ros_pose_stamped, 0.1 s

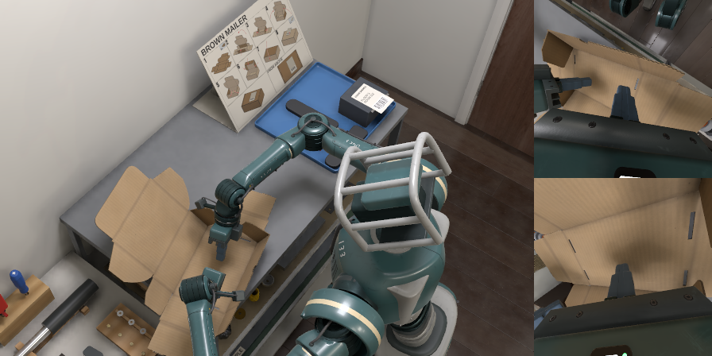R 447 73 40, -4 36 -93, 11 -92 -37, 0. L 382 203 97, 5 -45 -89, -10 89 -45, 0. Base. Camera -81 859 1666, 27 -53 -80, -88 -47 2
right_pose: {position: {x: 0.4470, y: 0.0735, z: 0.0397}, orientation: {x: -0.981, y: -0.060, z: 0.009, w: 0.186}}
right_gripper: {position: 0.0000}
left_pose: {position: {x: 0.3825, y: 0.2029, z: 0.0973}, orientation: {x: -0.053, y: 0.972, z: -0.230, w: 0.015}}
left_gripper: {position: 0.0000}
base: {forward: 0.0000, left: 0.0000, turn_left: 0.000}

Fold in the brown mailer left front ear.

right_pose: {position: {x: 0.4461, y: 0.0792, z: 0.0207}, orientation: {x: -0.980, y: -0.060, z: 0.009, w: 0.187}}
left_pose: {position: {x: 0.3410, y: 0.2337, z: 0.1013}, orientation: {x: -0.055, y: 0.973, z: -0.225, w: 0.016}}
left_gripper: {position: 0.0001}
base: {forward: 0.0000, left: -0.0001, turn_left: 0.000}
